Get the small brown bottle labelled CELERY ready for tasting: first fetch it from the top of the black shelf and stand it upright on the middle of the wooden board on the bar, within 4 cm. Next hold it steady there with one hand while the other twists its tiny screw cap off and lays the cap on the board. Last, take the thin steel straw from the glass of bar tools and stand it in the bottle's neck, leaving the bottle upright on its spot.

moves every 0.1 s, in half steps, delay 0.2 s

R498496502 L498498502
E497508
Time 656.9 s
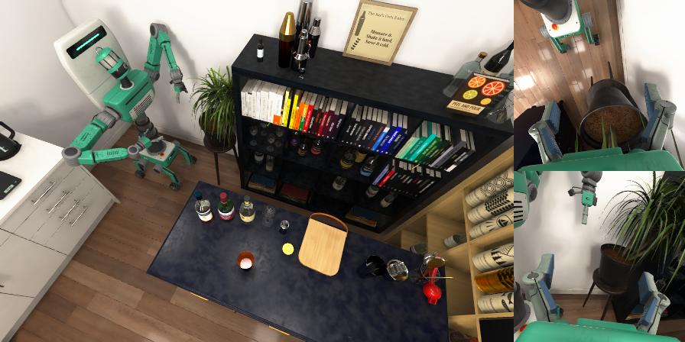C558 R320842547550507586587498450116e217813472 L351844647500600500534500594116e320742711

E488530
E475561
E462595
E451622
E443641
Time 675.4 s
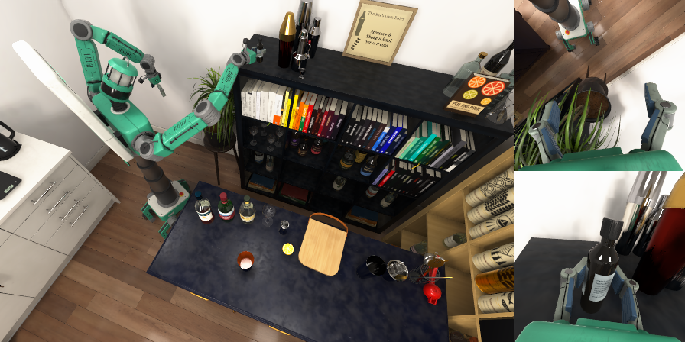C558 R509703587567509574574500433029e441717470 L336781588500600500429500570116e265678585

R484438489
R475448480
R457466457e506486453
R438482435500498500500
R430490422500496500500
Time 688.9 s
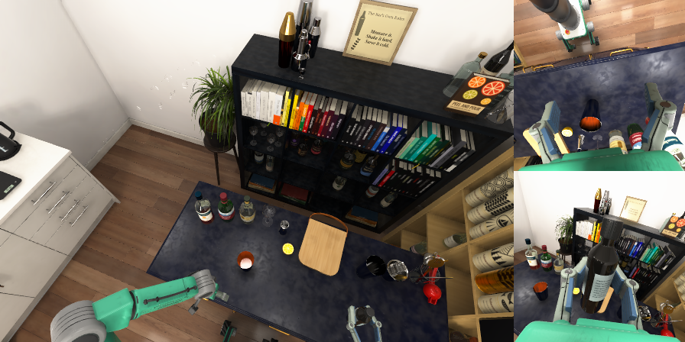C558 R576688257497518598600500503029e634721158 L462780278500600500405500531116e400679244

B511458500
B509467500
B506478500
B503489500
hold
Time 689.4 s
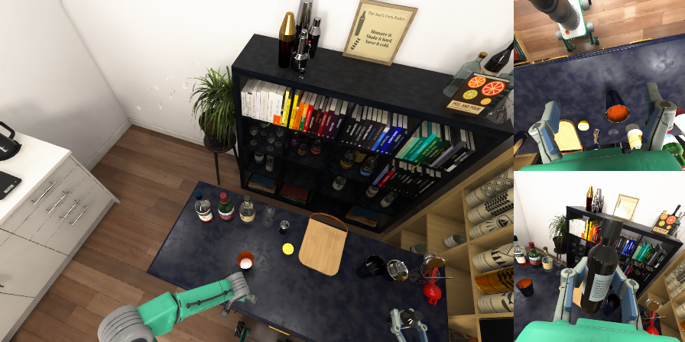C558 R603689255496517598600500504029e659720158 L489780276499600500405499531116e424679243

hold
hold
hold
hold
hold
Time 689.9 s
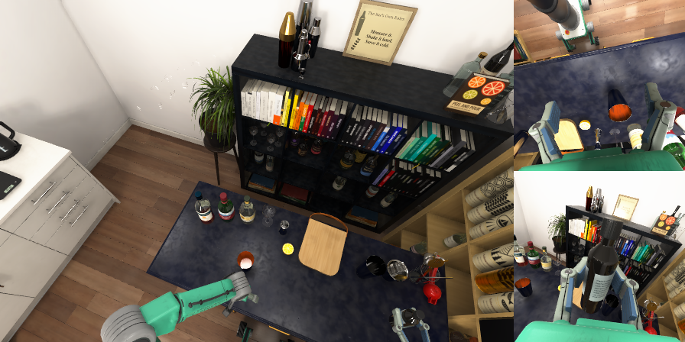C558 R603688256497518598600499504029e662719158 L489781276500600500405500531116e426679243

hold
hold
hold
R492498502 L496498500499498498460 B500500500
R491510512 L505500504496492493460
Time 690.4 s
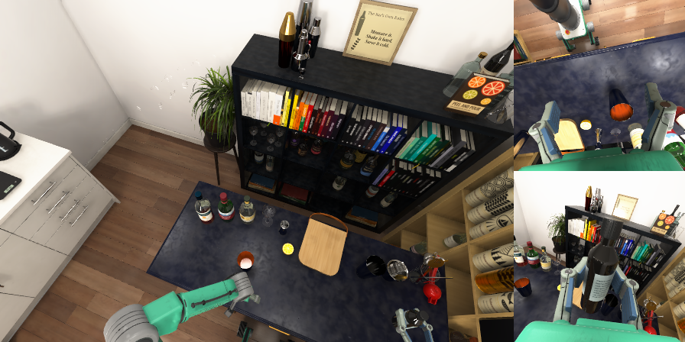C558 R605688255497517598600500503029e663721157 L491780276500600500405500531116e429679242

R492528523 L519502510492484486460
R493554542502498499500 L539506517488472477500
R493574558503496501500 L556508524480460468500
R493586567503496501500 L566508530477454462460
R492588568503496501500 L566508530479454461478
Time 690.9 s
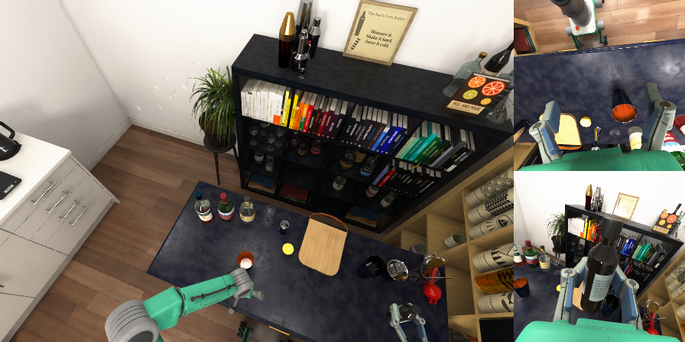C558 R604695261496517598600499504029e664722159 L496781278509599495402510519109e428681247

R490586565503496501500 L565508528479454461500
R491584562502496499500 L564506526478452460500
R491584562502496499500 L565506528478452460500
R492586564503496501500 L566506530478452460500
R492586566503496501500e503538560 L566506530478452460500
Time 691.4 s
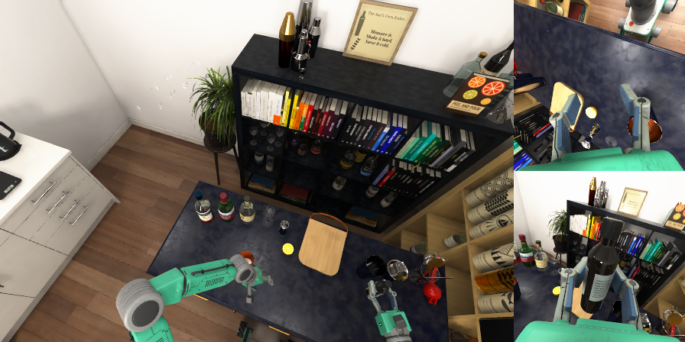C558 R603719279493515599600500507029e666728168 L514784286546588488413542473064e425691261

R492586566502496499500 L565508531478452460500
R492584564502496499500 L565506531478452460500
R492584564503496501500 L565506528478452460500
R492586566 L565506528478452460500
R492586566503498501500 L565506531478452460500
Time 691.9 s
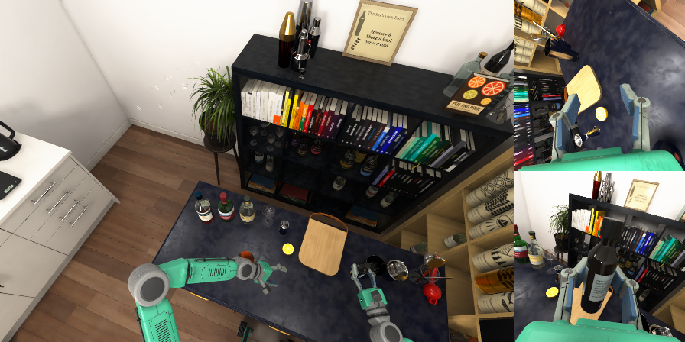C558 R601743297489513598599500511029e666737183 L532787296577564499453556432064e422706275

R492584566504496500500 L563504532479452461500e514618559
R492584564 L560504531478452460500e530622552
R493584563502496499500 L562504530480452459500
R493584563502496499500 L564504529480452459500
R494582565503496501500 L564506529478452460500
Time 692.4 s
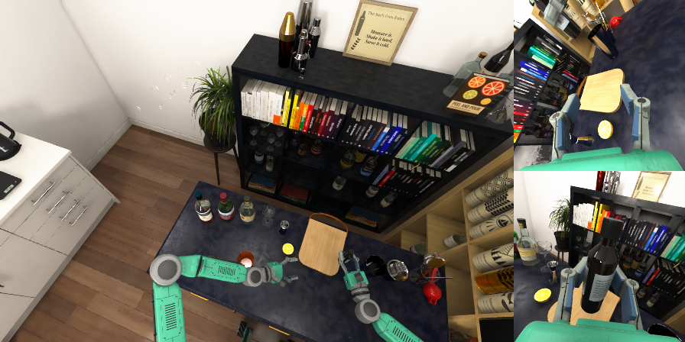C558 R599767316486511598599500514029e663751200 L550790305589537527507547412064e425733290

R493582563503498501500 L563508527479454461500
R496580555503498501500 L557512526481458465500
R495578546 L551518522485462467500
R496572534502500499500 L542528518487468473500
R492570527502500499500 L535536515490474478500
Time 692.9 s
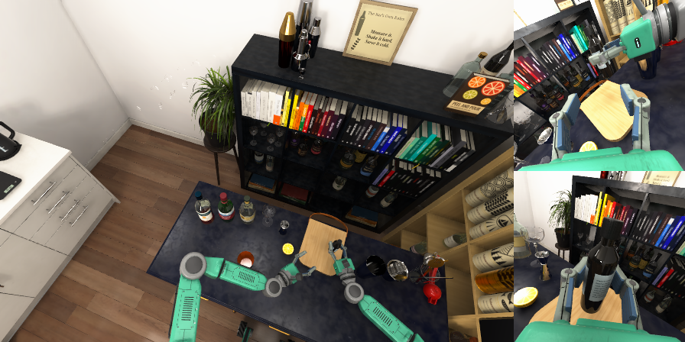C558 R598789332483510598598500517029e656769212 L565793313581518555552522417064e443761296

R495570523 L526544515493482483500
R494568519 L520554512496488489500
R495562516 L512562509497494495500
R493552513 L507568505499498498500
R496534509 L505566504
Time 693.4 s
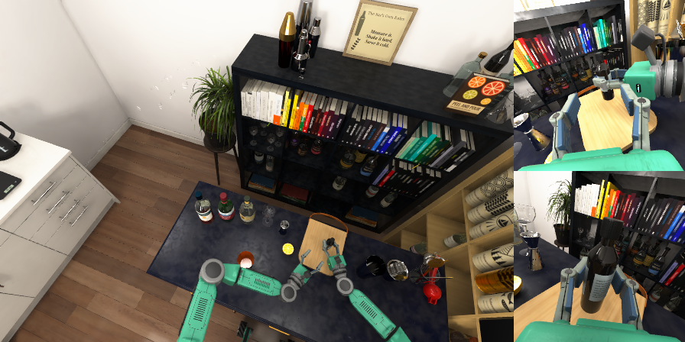C558 R597810341482509598598500518029e648786217 L576803319569509572572502431064e458779293

R496518505 L503562505
R497506499 L502544504
R496498497 L500528500
L499510498
hold
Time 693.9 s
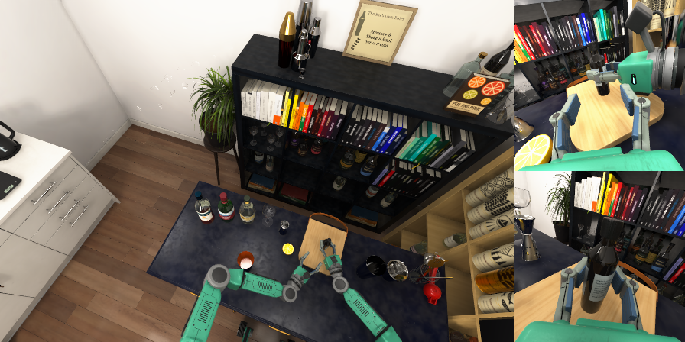C558 R597822344482509598598500518029e644794218 L578821321567509573574500432064e462790290

hold
hold
hold
hold
R497494499 L495492498
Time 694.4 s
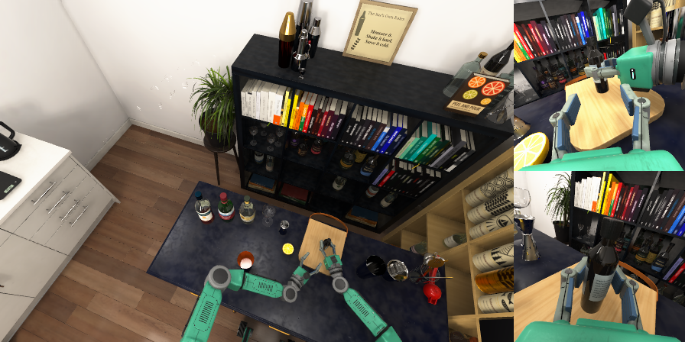C558 R596822344482509598598500518029e644794218 L579824321568509573574500432064e462791289

R498492501
L495494498
hold
R496496497
hold
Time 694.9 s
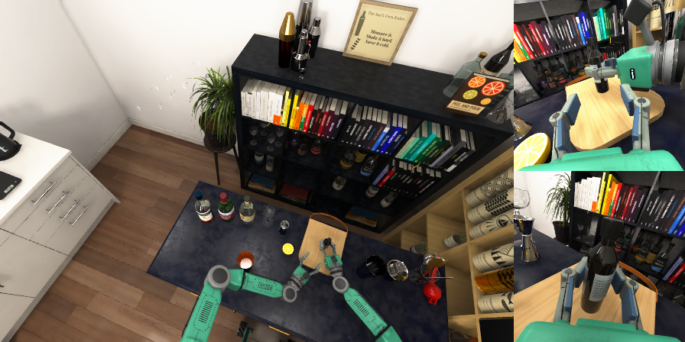C558 R597822344482508598598500518029e644794218 L578823321568509573574500432064e462790290

R496498497
R496502497
R496504497
R496504497
R496506497
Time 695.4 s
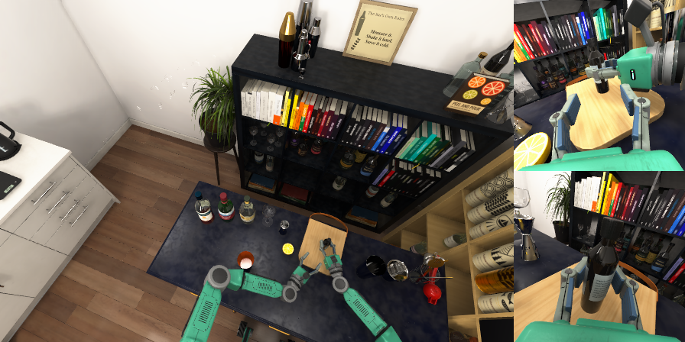C558 R597822344482509598598500518029e644794218 L578823321568509573574500432064e462790290

R496506497
R496504497
R497504499
R497506499
R496496497
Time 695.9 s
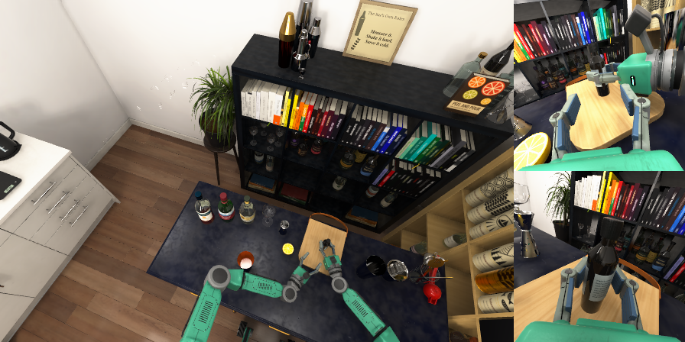C558 R596825344482508598598500518029e643796218 L578823321568509573574500432064e462790290

hold
hold
hold
hold
hold
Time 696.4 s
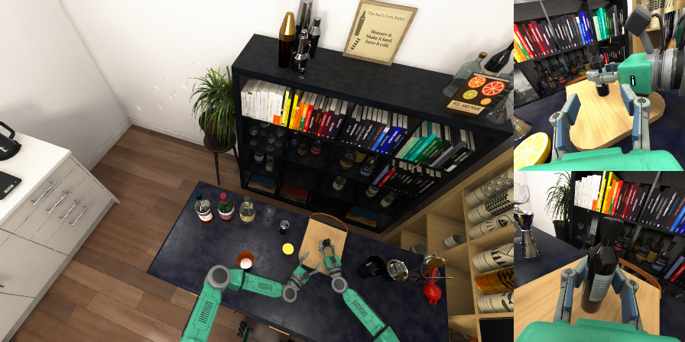C558 R596825344482509598598500518029e643796218 L578823321567509573574500432064e462790290

R499496498500500500531
hold
hold
hold
hold
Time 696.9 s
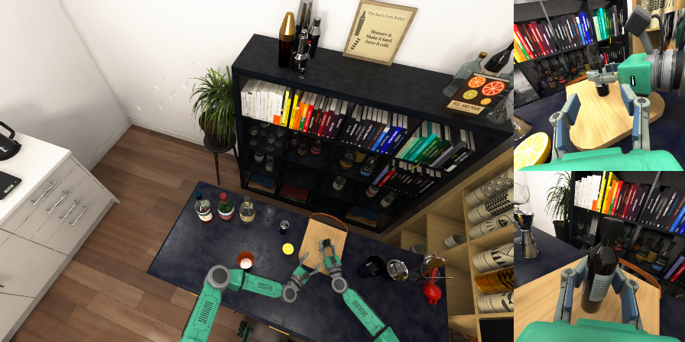C558 R596825344482508598598501518030e643796218 L578823321568509573574500432064e462790290

hold
R496494493
R499492478
R504486457
R508478436497502499500
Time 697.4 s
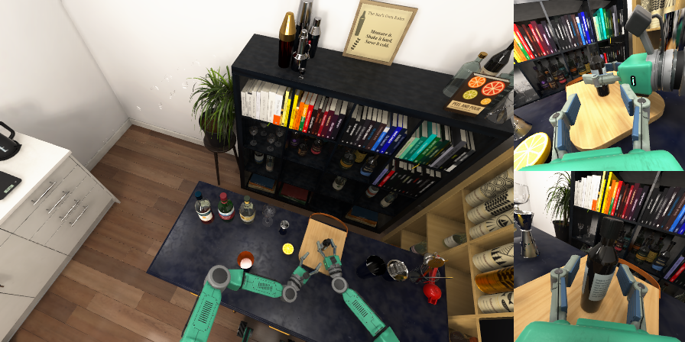C558 R597825344482508598598500518060e643796217 L578823321568509573574500432064e462790290

R508466432493506499500
R504448452479514500500e535406501
R503436476466522500500
R501428493459530500500 L499498507
R496428497454532500500 L507500512
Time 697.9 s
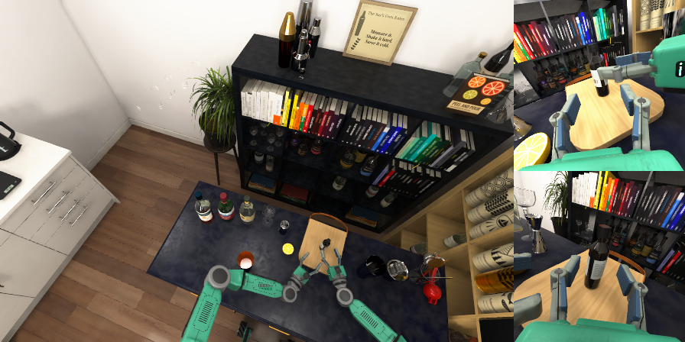C558 R599818330487515598599502513060e653785211 L579823321568509573574500432064e462791290

R496432502452536503476e456368558 L518500520
R499440510452544508500e440390562 L529502532
R495454521457550512500 L538504541
R491472530461554517500 L542506543
R490484533465558519500 L542506543
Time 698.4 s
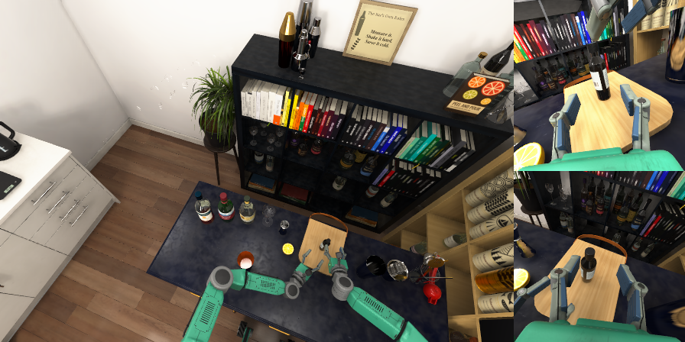C558 R600803329512549587599503485060e647752223 L581824325567509573574500432064e466791289

R490486533467560518500 L540504544
R489486529471556518500 L538502541
R488488525475548516500 L533502535
R493492517480538513500 L525500525
R494492510486524508500 L515500515
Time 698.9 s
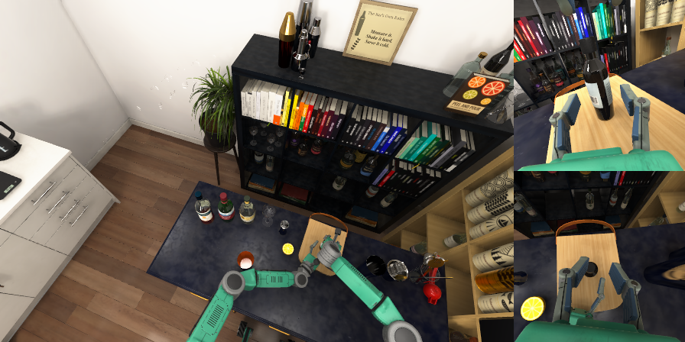C558 R599797339539579547574504433036e622746241 L594827339568509573574500432064e479791283

R497494504493514504500 L508498507500500500460
L501496502500500500460
L498494496500500500460
hold
L496496497
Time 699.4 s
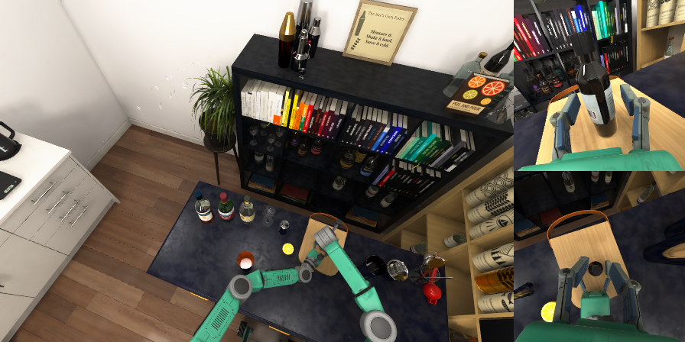C558 R598797342540587529558500419036e608747247 L599828343568509573574500432064e486792280

L496496497500500500460
L496496497500500500470
hold
hold
hold
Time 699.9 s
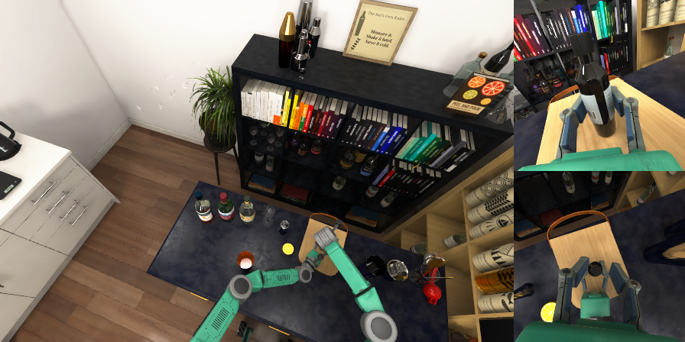C558 R598797342540587529559500419036e608747247 L599827343568509573574500432030e486792280

hold
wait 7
R497498495
hold
hold
hold
